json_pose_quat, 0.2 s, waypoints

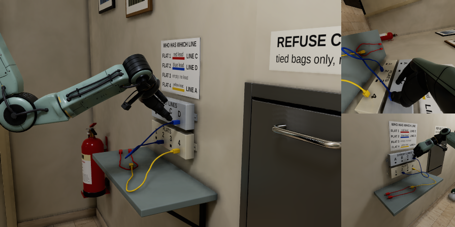R 654 134 223, 67 21 -72, -21 97 9, 13, tips 20 34 148, 20 79 150, 8 53 86, -13 49 79. Camera 428 -977 434, 21 96 -18, 98 -22 0
{"arm": {"position": [0.654, 0.134, 0.223], "rotation": [0.368, -0.080, 0.923, 0.082], "gripper": 0.013, "thumb": [0.020, 0.034, 0.148], "index": [0.020, 0.079, 0.150], "middle": [0.008, 0.053, 0.086], "ring": [-0.013, 0.049, 0.079]}}

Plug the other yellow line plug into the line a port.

{"arm": {"position": [0.624, 0.154, 0.231], "rotation": [0.324, -0.014, 0.945, 0.053], "index": [0.021, 0.078, 0.150], "middle": [0.008, 0.054, 0.088], "ring": [-0.013, 0.049, 0.080]}}
